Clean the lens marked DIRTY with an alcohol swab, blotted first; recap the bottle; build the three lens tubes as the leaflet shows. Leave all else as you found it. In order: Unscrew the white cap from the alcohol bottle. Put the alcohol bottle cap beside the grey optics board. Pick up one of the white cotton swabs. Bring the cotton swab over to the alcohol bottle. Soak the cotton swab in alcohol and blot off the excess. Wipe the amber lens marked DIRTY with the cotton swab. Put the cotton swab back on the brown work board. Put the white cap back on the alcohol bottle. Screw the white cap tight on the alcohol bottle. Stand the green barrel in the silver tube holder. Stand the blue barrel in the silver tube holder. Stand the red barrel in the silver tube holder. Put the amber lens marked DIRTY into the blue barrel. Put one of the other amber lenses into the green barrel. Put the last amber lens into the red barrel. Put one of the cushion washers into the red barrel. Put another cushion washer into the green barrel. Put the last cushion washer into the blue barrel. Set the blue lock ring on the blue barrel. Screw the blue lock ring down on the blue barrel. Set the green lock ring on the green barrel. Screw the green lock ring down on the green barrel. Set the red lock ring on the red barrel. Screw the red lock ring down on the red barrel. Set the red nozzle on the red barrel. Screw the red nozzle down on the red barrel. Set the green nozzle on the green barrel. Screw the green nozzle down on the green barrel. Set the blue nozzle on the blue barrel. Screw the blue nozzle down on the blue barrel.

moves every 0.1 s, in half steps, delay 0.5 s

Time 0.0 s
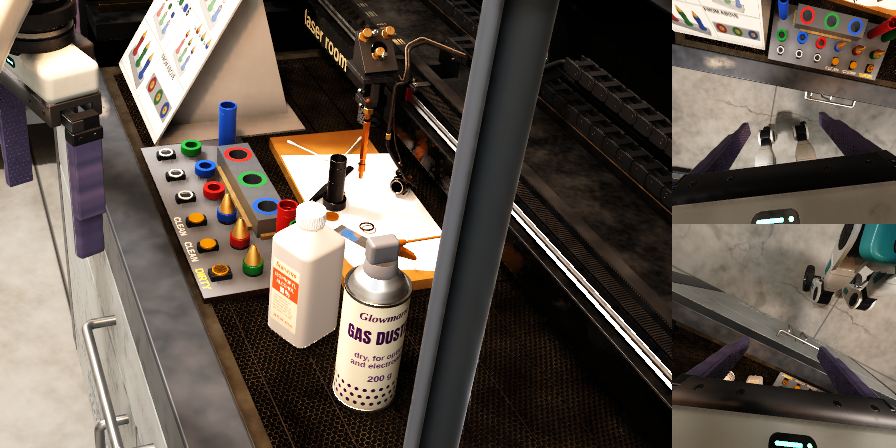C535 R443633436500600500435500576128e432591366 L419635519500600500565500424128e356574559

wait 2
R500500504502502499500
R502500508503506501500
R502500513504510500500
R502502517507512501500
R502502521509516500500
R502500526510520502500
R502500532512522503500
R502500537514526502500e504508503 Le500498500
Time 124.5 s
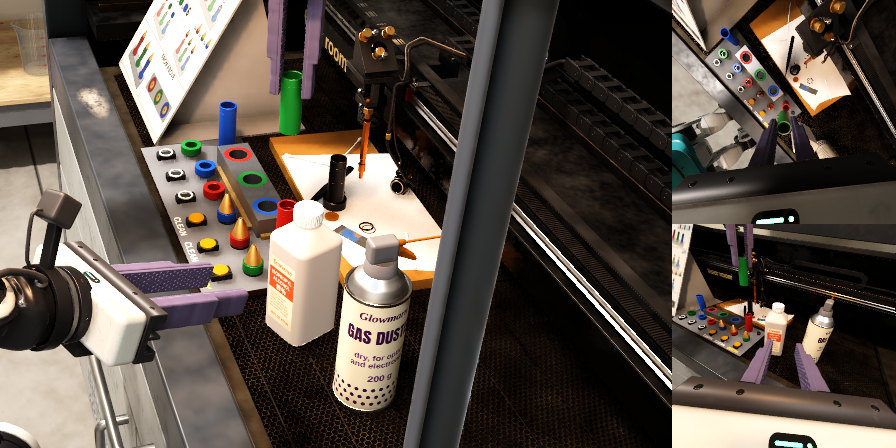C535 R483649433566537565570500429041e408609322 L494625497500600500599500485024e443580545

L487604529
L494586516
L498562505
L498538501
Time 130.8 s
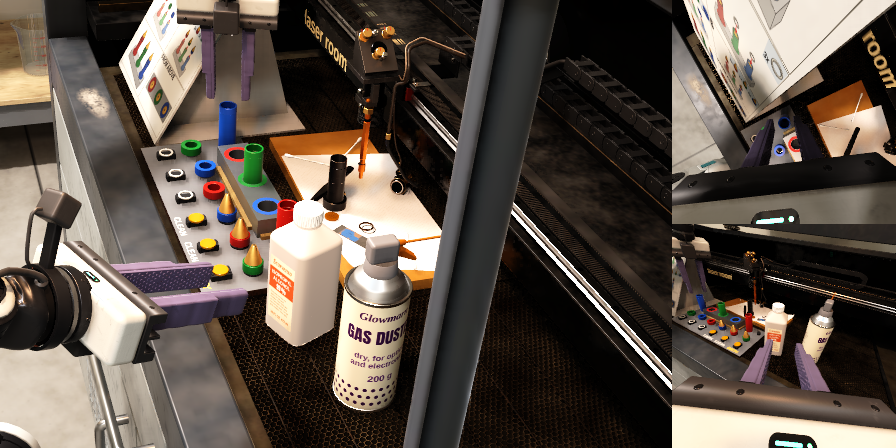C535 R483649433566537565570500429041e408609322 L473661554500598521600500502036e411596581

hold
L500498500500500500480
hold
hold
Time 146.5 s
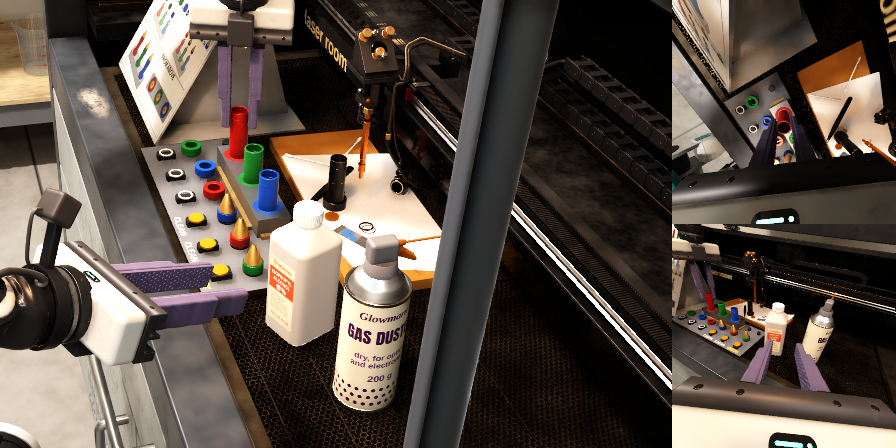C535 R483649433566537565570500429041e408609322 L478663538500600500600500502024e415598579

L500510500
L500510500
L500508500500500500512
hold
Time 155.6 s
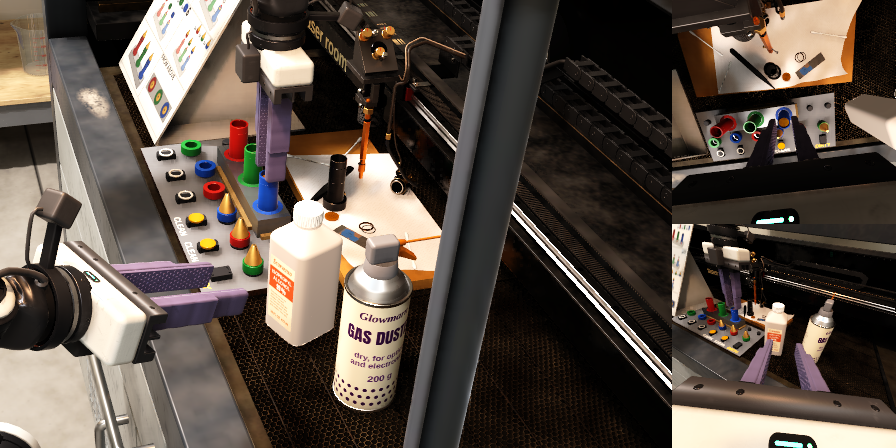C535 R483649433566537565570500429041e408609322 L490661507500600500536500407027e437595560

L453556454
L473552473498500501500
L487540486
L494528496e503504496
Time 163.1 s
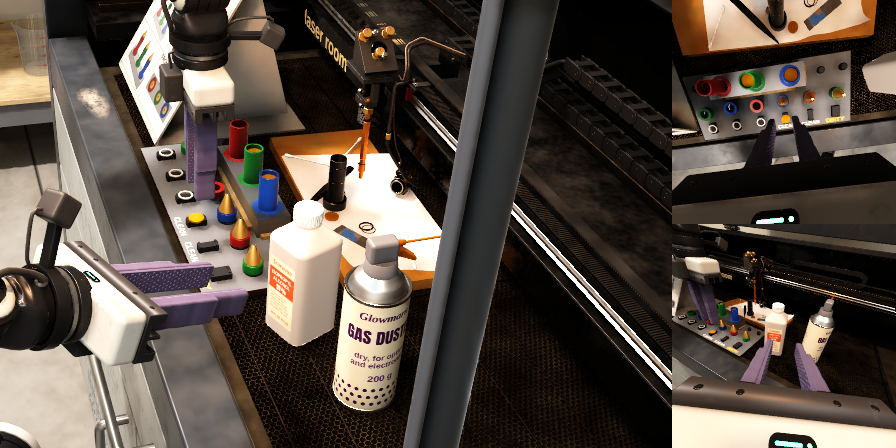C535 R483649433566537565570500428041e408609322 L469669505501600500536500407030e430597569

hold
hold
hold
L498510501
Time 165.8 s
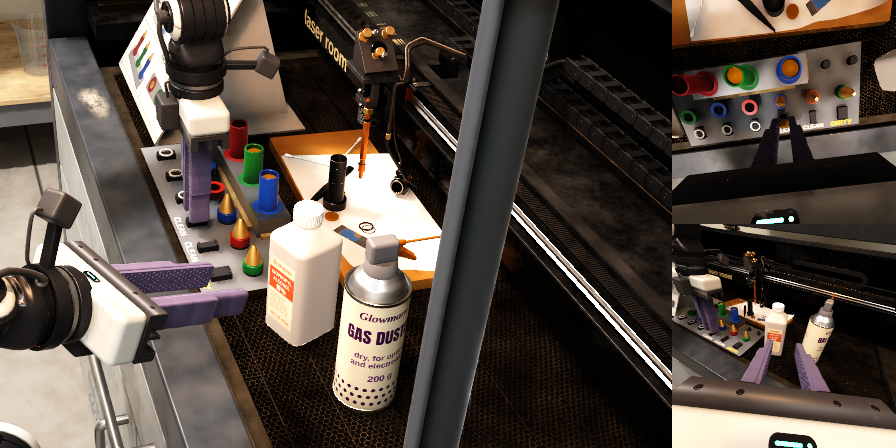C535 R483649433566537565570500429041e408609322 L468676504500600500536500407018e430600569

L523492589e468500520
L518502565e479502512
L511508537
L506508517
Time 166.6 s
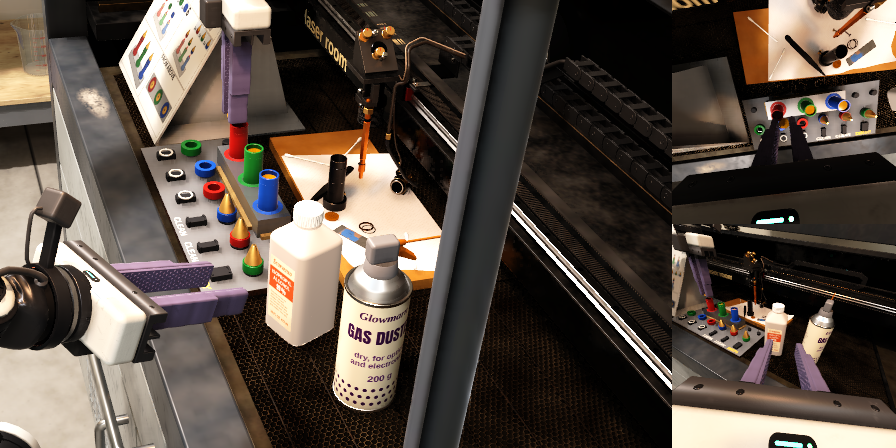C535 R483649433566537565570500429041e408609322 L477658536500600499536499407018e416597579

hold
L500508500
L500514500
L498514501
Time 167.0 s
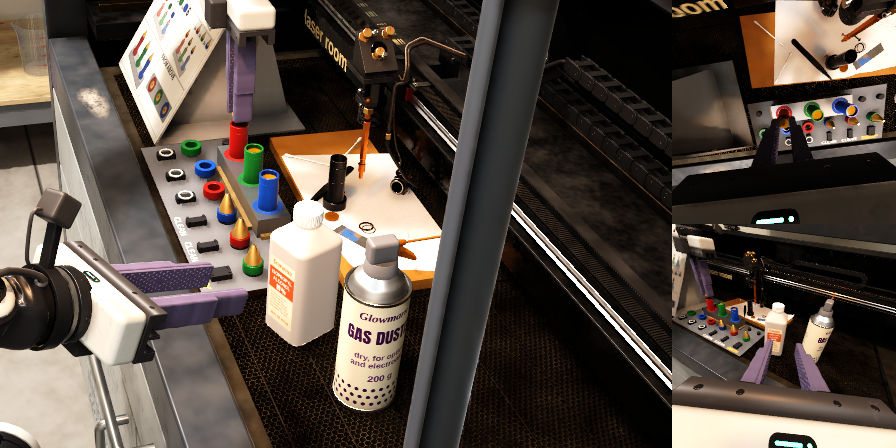C535 R483649433566537565570500429041e408609322 L478659538500600500536500407018e415598579

L498508501
L500504500
hold
hold
hold
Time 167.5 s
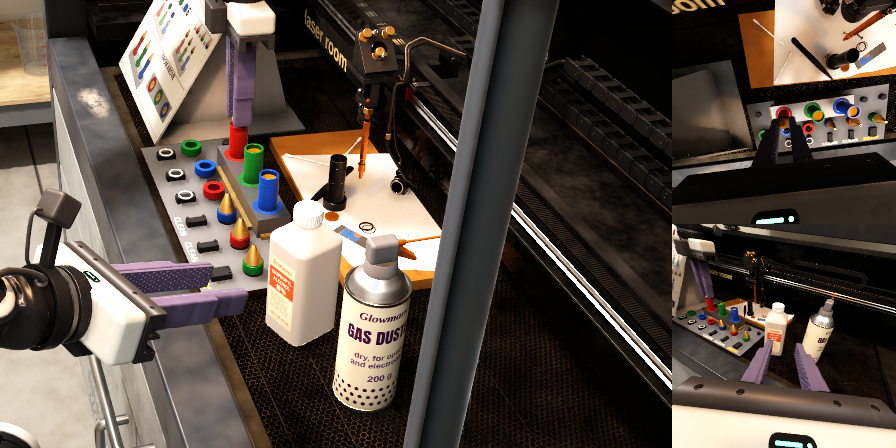C535 R483649433566537565570500429041e408609322 L478661538500600500536500407018e415598579

L500500500500500500510
L500500500500500500509
hold
hold
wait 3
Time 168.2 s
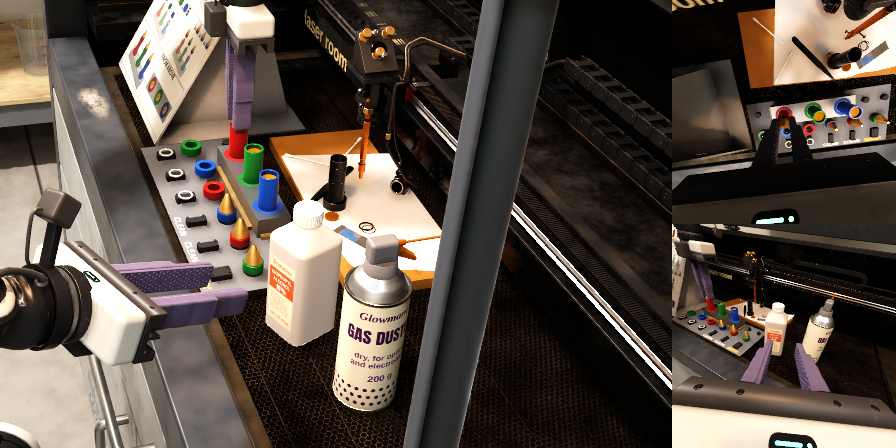C535 R483649433566537565570500429041e408609322 L478662538500600500536500407018e415599579

hold
L500492500
L496484502
L478474504
L451474509500500500503
L424492513
L406520517
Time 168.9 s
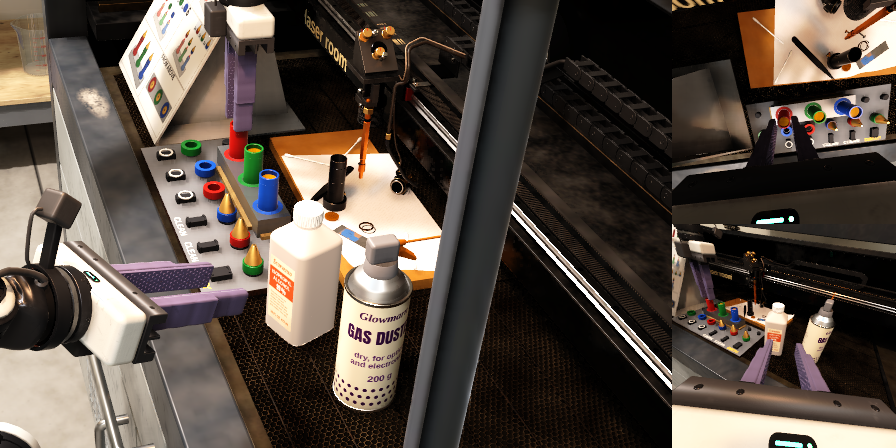C535 R483649433566537565570500429041e408609322 L478662538500600500536500407027e415599579

L414548515
L435566512
L459562507
L481546503
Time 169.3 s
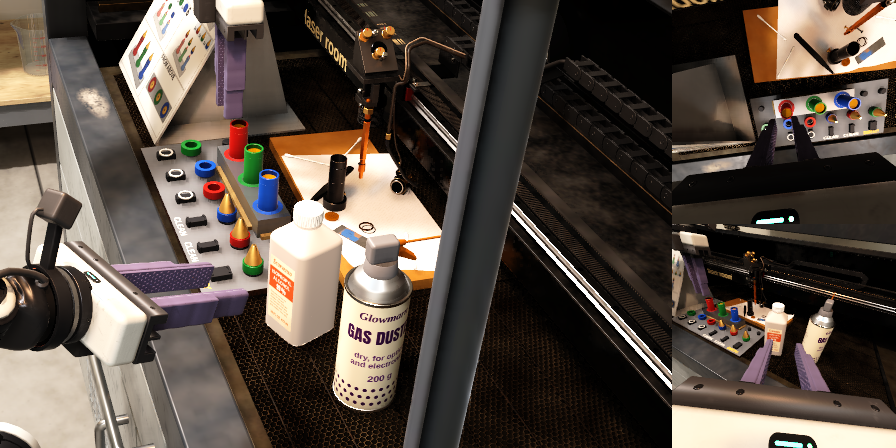C535 R483649433566537565570500429041e408609322 L473657539500600500536500407027e411598582

L494530501
L498518501
L498510501
L500506500
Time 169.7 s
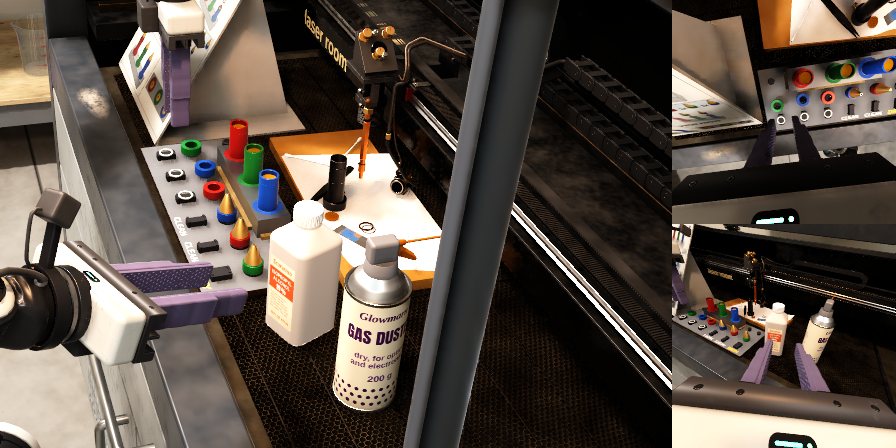C535 R483649433566537565570500429041e408609322 L455666542501600500536500407030e395604588

hold
hold
hold
L500514500
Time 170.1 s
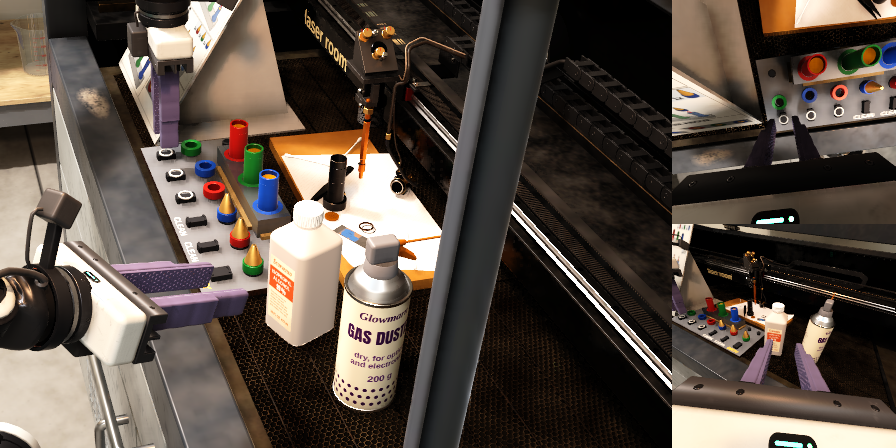C535 R483649433566537565570500428041e408609322 L452674543500600500536500407030e392605588

L500526500
L500524500
L500514500
hold
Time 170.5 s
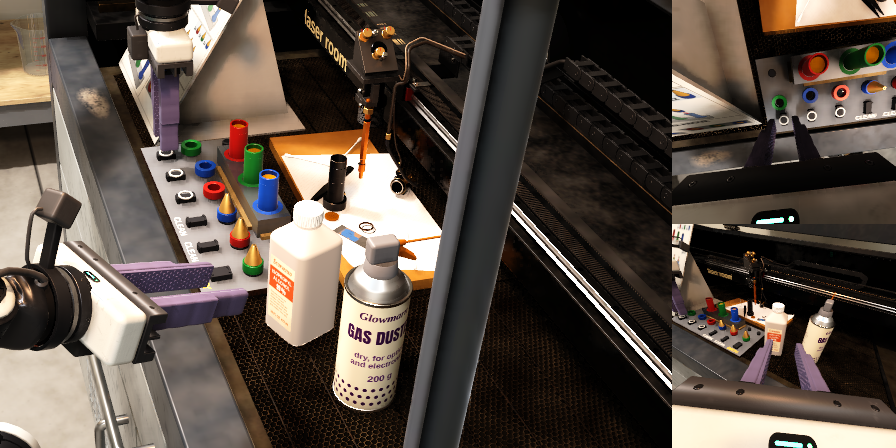C535 R483649433566537565570500429041e408609322 L452674543500600500536500407030e392605588

hold
L500500500500500500486
hold
hold
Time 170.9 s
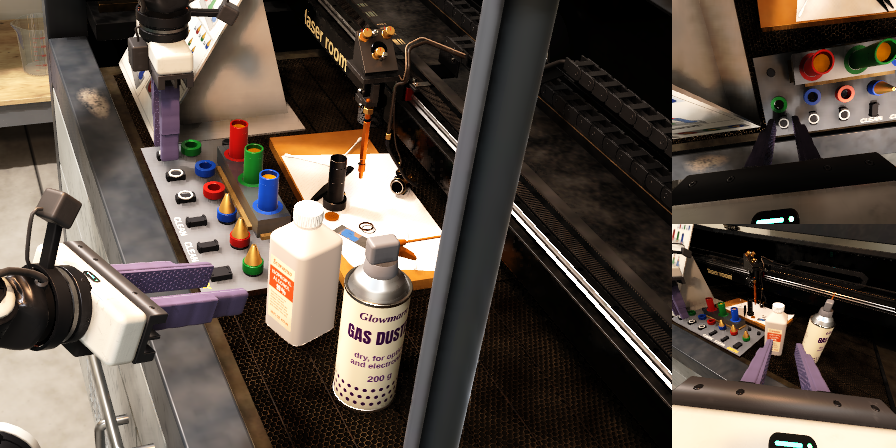C535 R483649433566537565570500429041e408609322 L452678543500600500536500407030e392606588

hold
hold
L500500500500500500495
hold
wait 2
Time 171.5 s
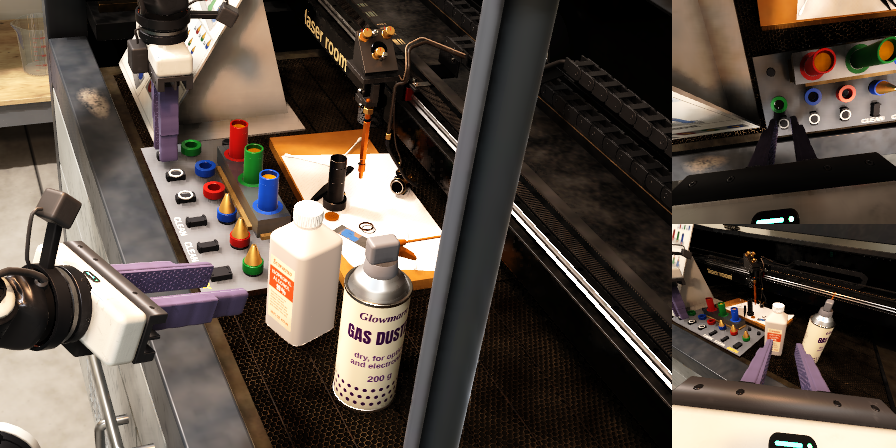C535 R483649433566537565570500429041e408609322 L452679543500600500536500407019e392606588

hold
L500488500
L502472499
L506448499
L519428497
L541418493e543474488
L565424488
L584448486
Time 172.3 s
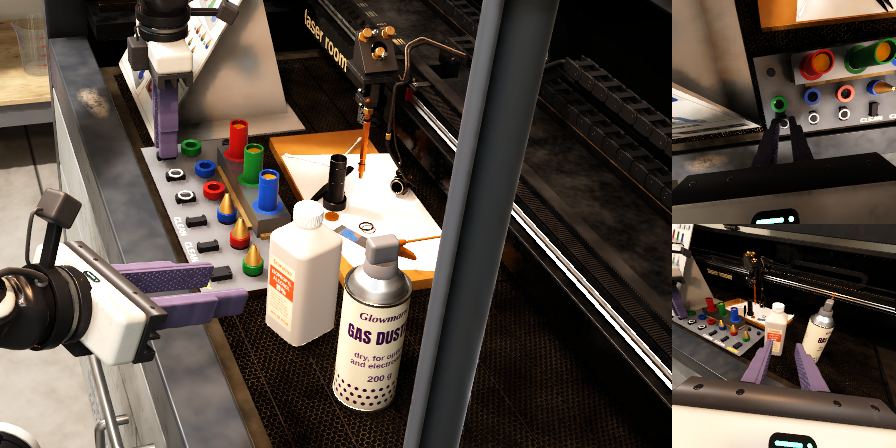C535 R483649433566537565570500429041e408609322 L452677543500600500536500407019e392606588

L590474483
L573498486
L549514491
L526518498
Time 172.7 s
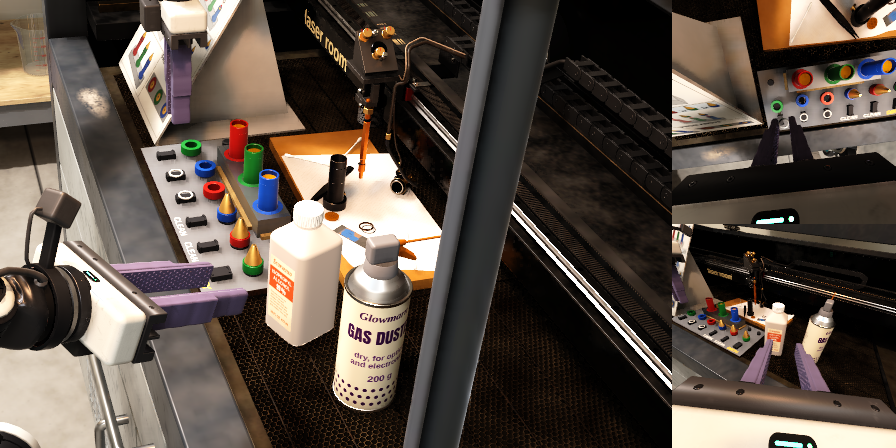C535 R483649433566537565570500428041e408609322 L459661542500600500536500407019e397603587

L511514499
hold
hold
hold
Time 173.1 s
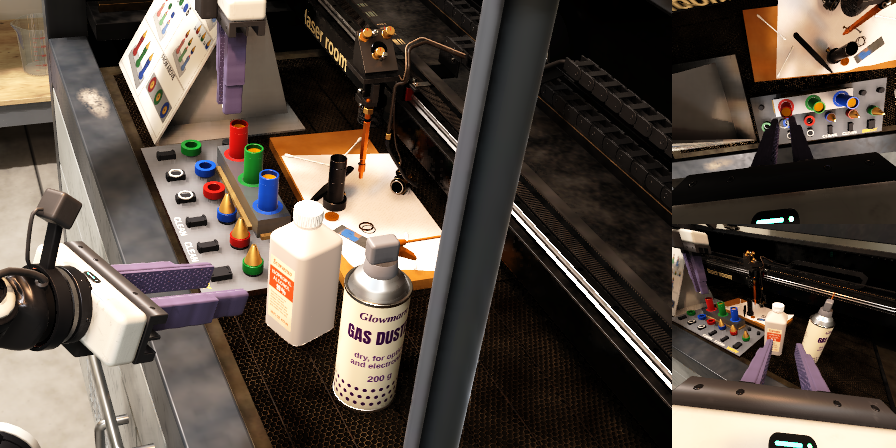C535 R483650433566537565570500428041e408609322 L476657538499600500536500407019e413598580

hold
hold
L500508500
L500514500
L500514500
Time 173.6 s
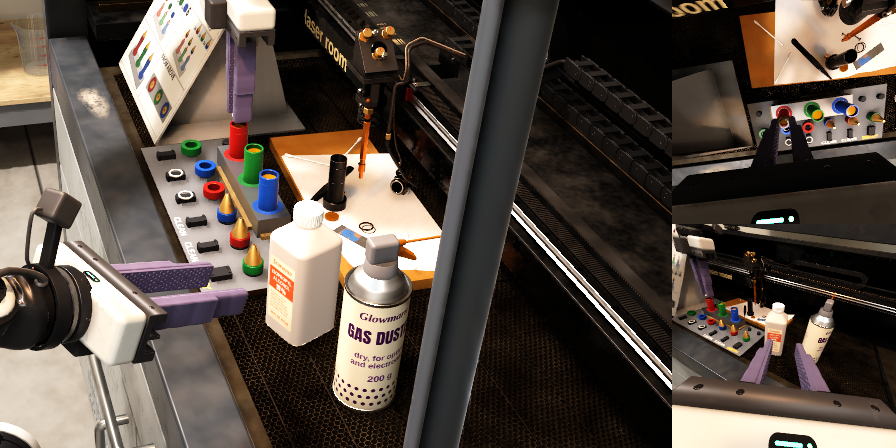C535 R483649433566537565570500429041e408609322 L478659538500600500536500407019e415598579

L500508500
L500504500
hold
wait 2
L500496500
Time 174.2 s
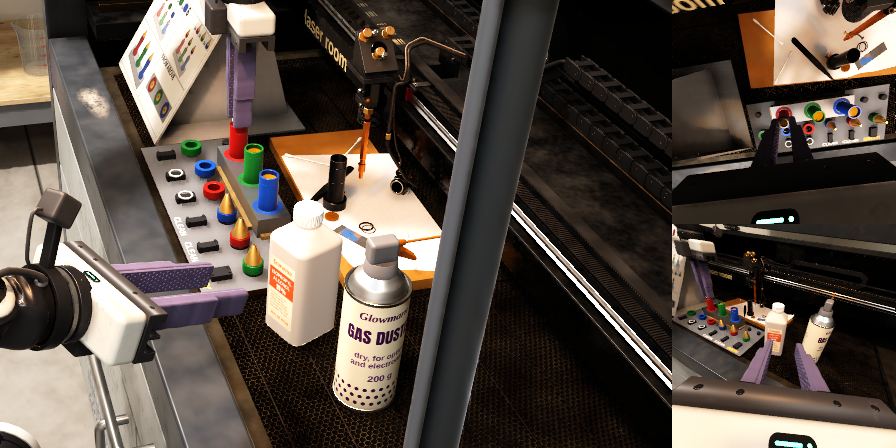C535 R483649433566537565570500429041e408609322 L478661538500600500536500407019e415599579

L500494500
L500498500
L500504500
hold
hold
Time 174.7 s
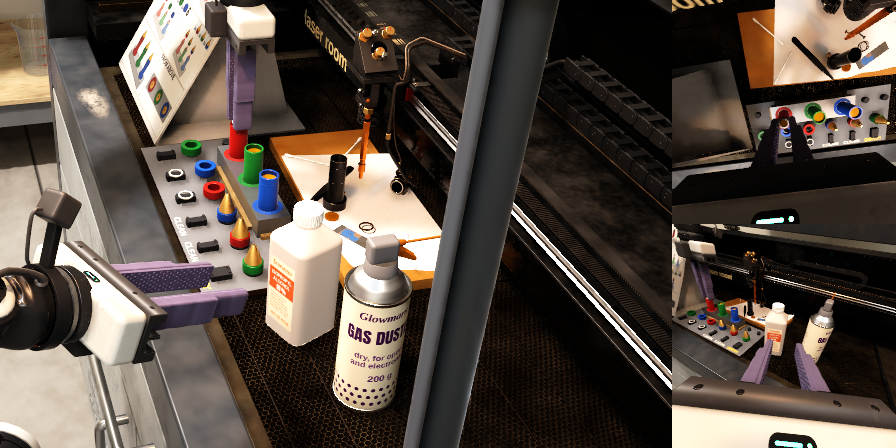C535 R483649433566537565570500429041e408609322 L478662538500600500536500407019e415599579

hold
L500500500500500500510
L500500500500500500508
hold
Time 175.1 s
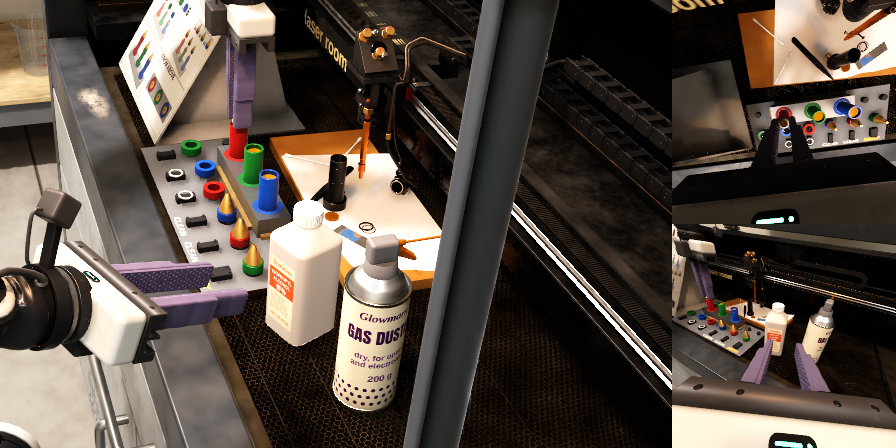C535 R483649433566537565570500429041e408609322 L478662538500600500536500407019e415599579

hold
hold
hold
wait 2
L500492500
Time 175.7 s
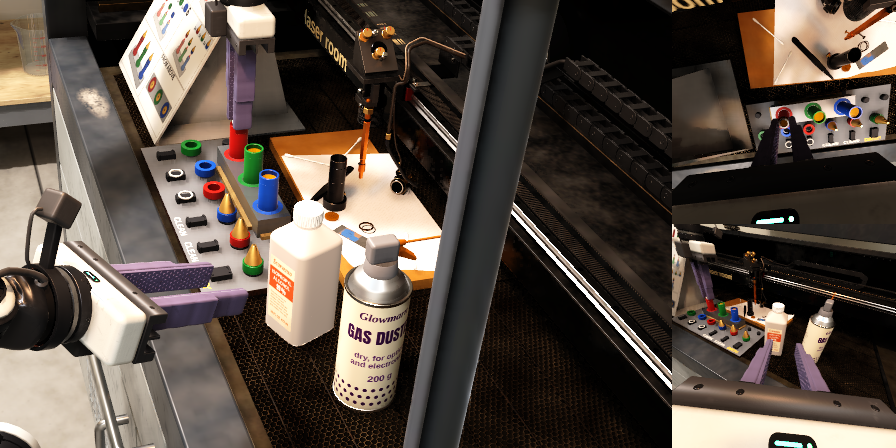C535 R483649433566537565570500429041e408609322 L478662538500600500536500407028e415599579

L497486499
L481484494
L462488485500500500504
L439504476
L424524468e460506519
L430546472e467506514
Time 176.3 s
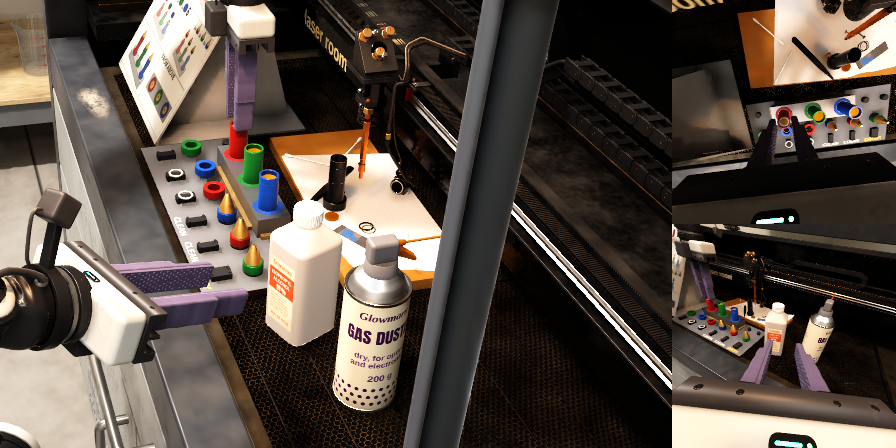C535 R483649433566537565570500429041e408609322 L478661538500600500536500407027e415599579

L449558478e475514512
L469552486
L486538494
L496524497
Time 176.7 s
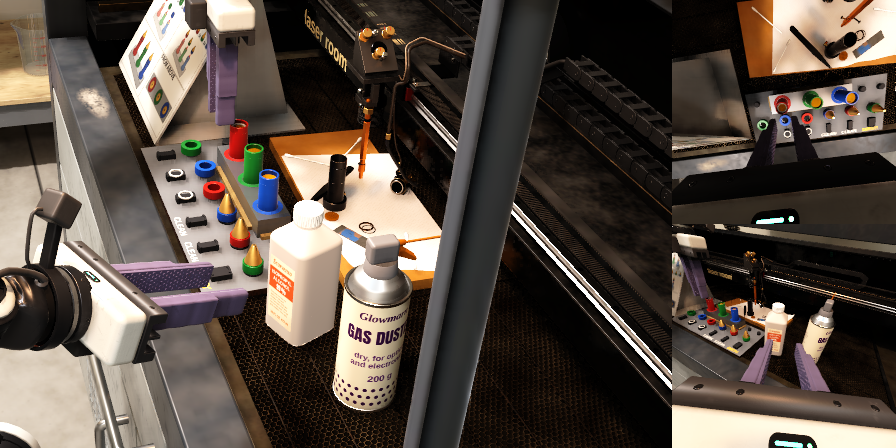C535 R483649433566537565570500429041e408609322 L470659535500600500536500407027e411599581

L498514501
L500508500
L500506500
hold
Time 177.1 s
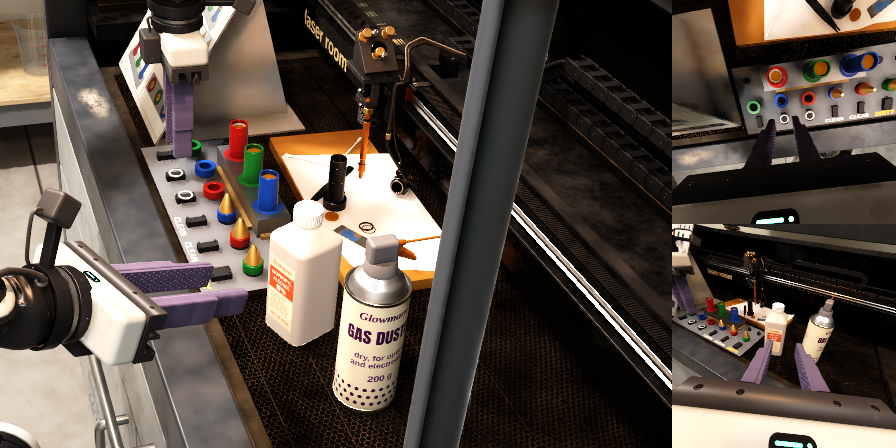C535 R483649433566537565570500429041e408609322 L458670530500600500536500407031e406602584

hold
hold
L500514500
L500526500
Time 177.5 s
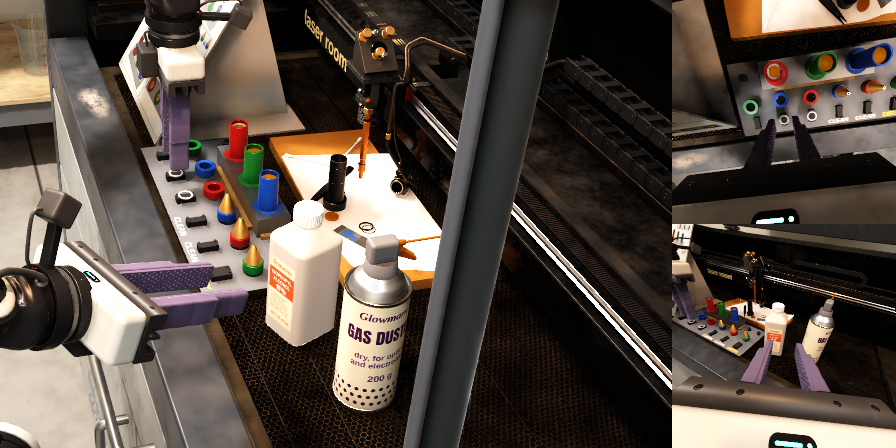C535 R483649433566537565570500428041e408609322 L458674530500600500536500407031e405603584

L500524500
L500512500
L500506500
hold
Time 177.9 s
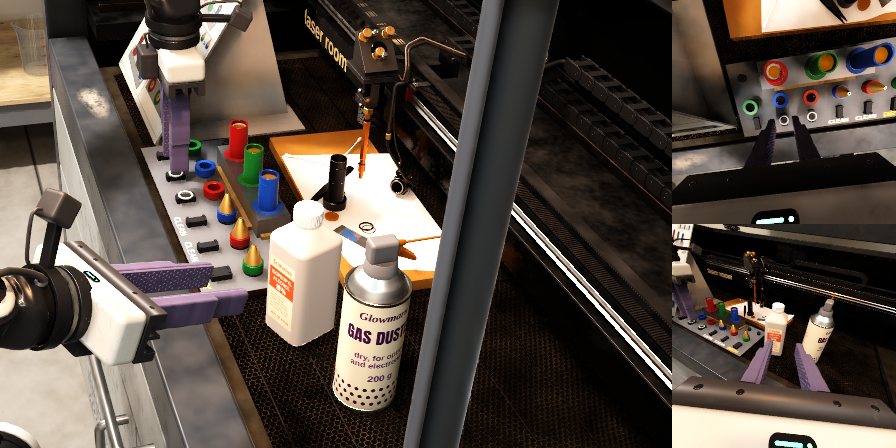C535 R483649433566537565570500429041e408609322 L458675530500600500536500407031e406603584

hold
L500498500500500500485
hold
hold
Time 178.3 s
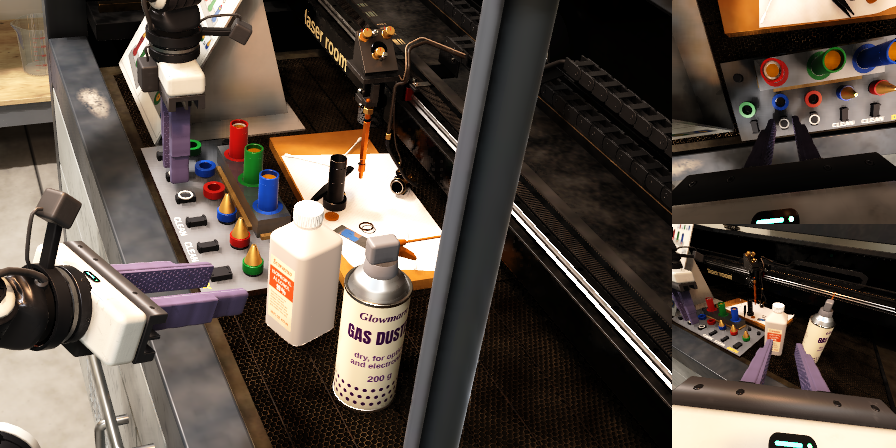C535 R483649433566537565570500429041e408609322 L458679530500600500536500407031e406604584

hold
hold
hold
L500488500500500500495
L502474499
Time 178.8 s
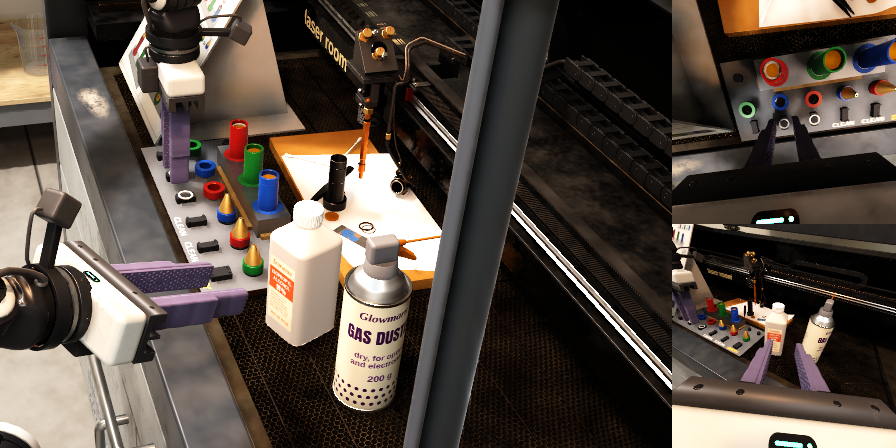C535 R483649433566537565570500429041e408609322 L458679530500600500536500407020e406604584

L508450498
L520432495
L547428486
L571436481e564466467
L585454478
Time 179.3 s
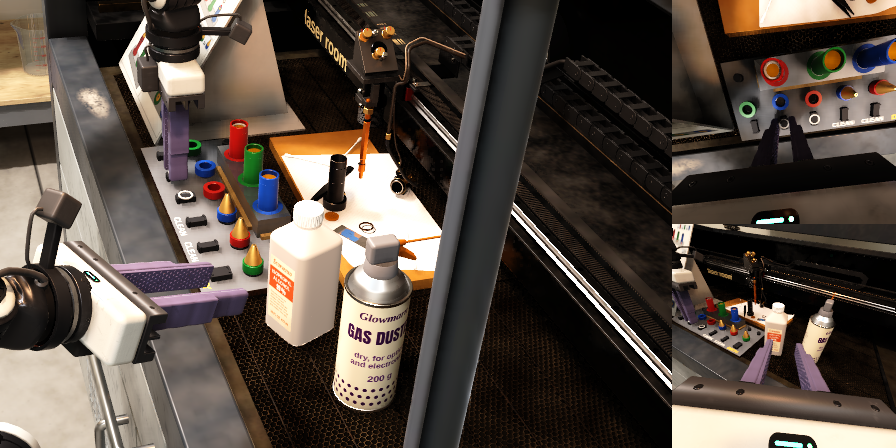C535 R483649433566537565570500429041e408609322 L458678530500600500536500407019e406604584

L589474477
L571492481
L549504487
L529508495
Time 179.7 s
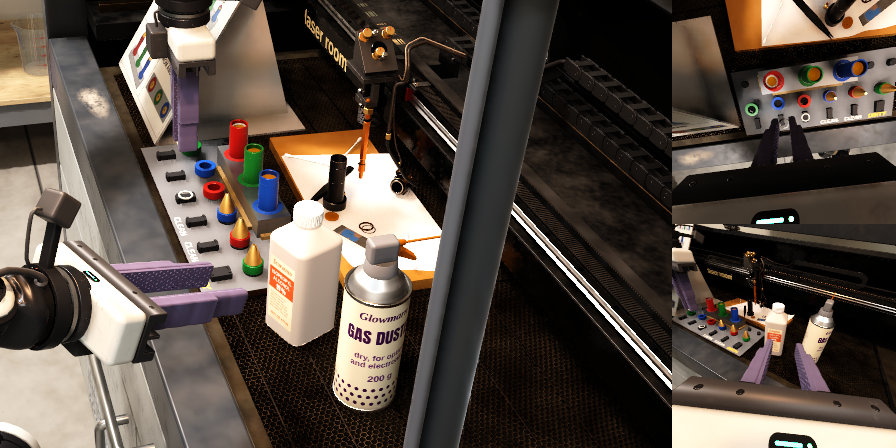C535 R483649433566537565570500428041e408609322 L463665528500600500536500407019e410600582

L513508498
hold
L500502500
hold
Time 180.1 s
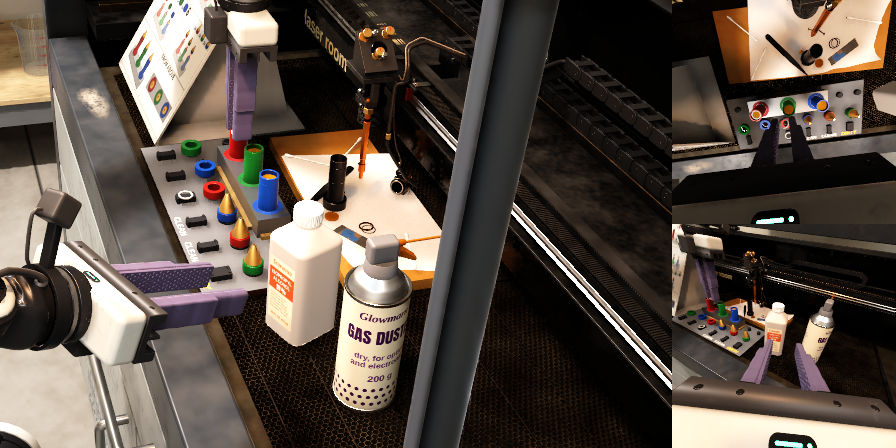C535 R483650433566537565570500428041e408609322 L480658523499600500536500407019e424595573

hold
hold
L500508500
L500514500
